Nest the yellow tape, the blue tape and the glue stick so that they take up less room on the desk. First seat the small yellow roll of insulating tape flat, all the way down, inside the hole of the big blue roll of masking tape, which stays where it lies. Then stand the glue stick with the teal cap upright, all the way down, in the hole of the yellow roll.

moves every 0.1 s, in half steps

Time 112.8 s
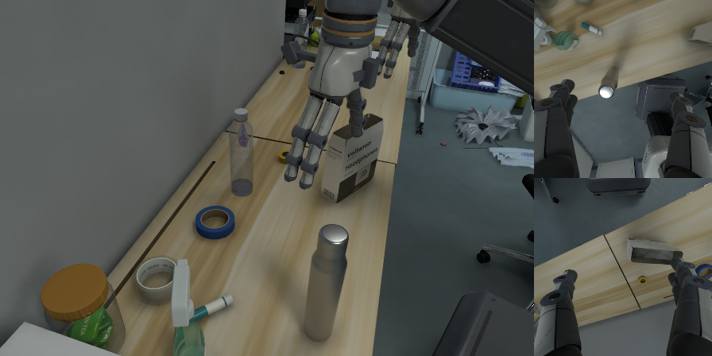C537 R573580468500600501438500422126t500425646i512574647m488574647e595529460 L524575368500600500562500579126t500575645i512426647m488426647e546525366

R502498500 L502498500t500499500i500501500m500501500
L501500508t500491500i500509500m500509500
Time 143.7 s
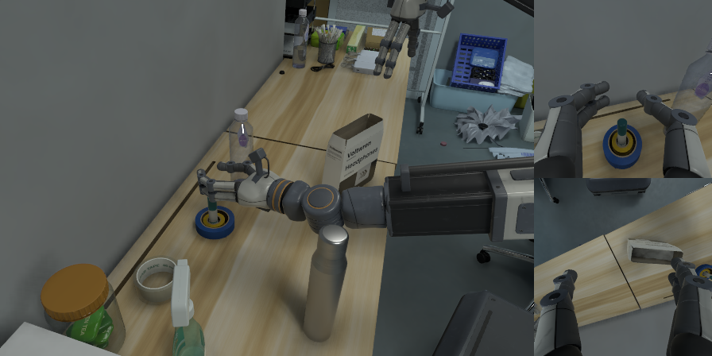C537 R573580468500600501438500422126t500425646i512574647m488574647e595529460 L477619415420514558559504581037t500528646i512473646m488473647e550605375

L502448500
L502470500
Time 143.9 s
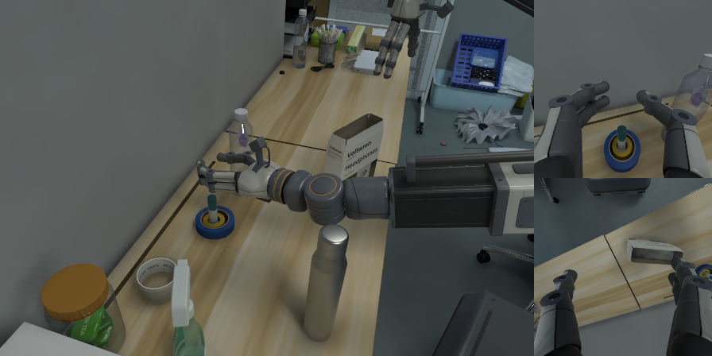C537 R573580468500600501438500422126t500425646i512574647m488574647e595529460 L478614415420514558559504581037t500528646i512473646m488473647e551601375

L500486500
hold
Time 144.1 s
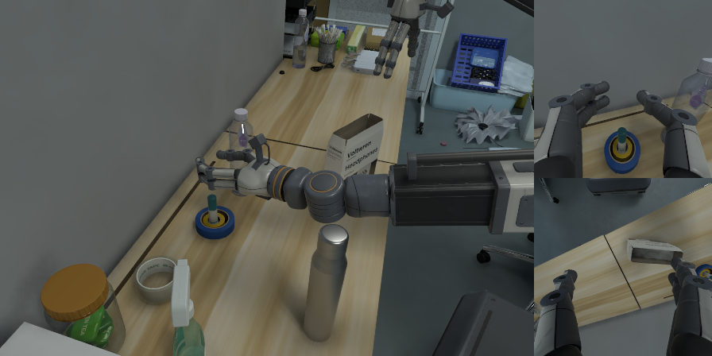C537 R573580468500600501438500422126t500425646i512574647m488574647e595529460 L477614415420514558559504581037t500528646i512473646m488473647e551600375

hold
hold
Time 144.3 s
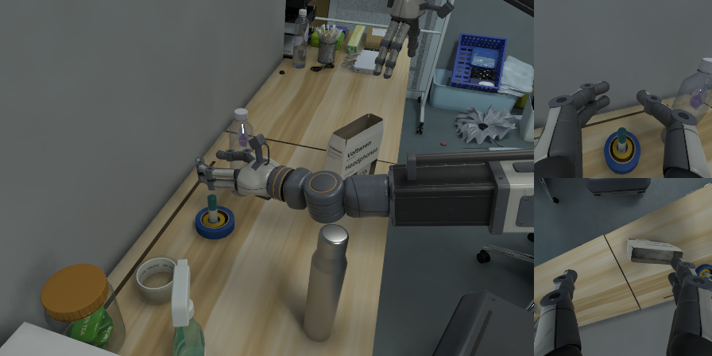C537 R573580468500600501438500422126t500425646i512574647m488574647e595529460 L477614415420514558559504581037t500528646i512473646m488473647e551600375

hold
hold
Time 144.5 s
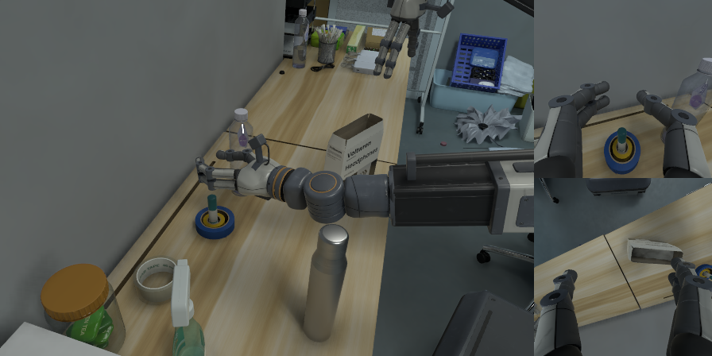C537 R573580468500600501438500422126t500425646i512574647m488574647e595529460 L477614415420514558559504581037t500528646i512473646m488473647e551600375

L502496500
hold
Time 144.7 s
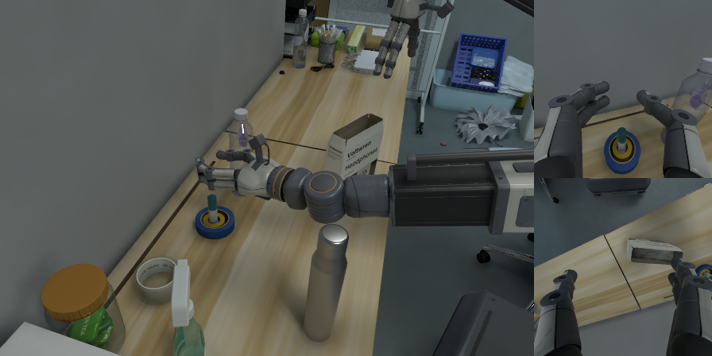C537 R573580468500600501438500422126t500425646i512574647m488574647e595529460 L477614415420514558559504581037t500528646i512473646m488473647e551600375

hold
hold
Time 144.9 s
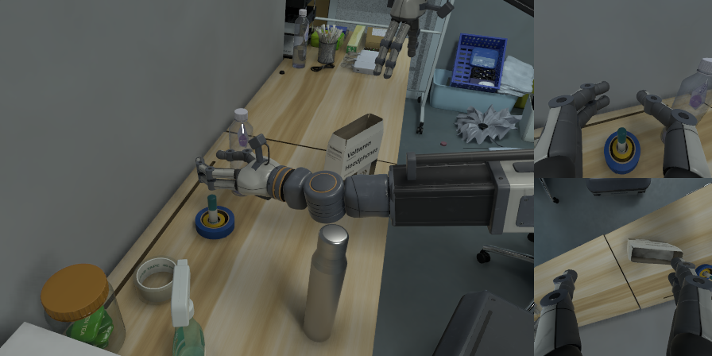C537 R573580468500600501438500422126t500425646i512574647m488574647e595529460 L477614415420514558559504581037t500528646i512473646m488473647e551600375

done
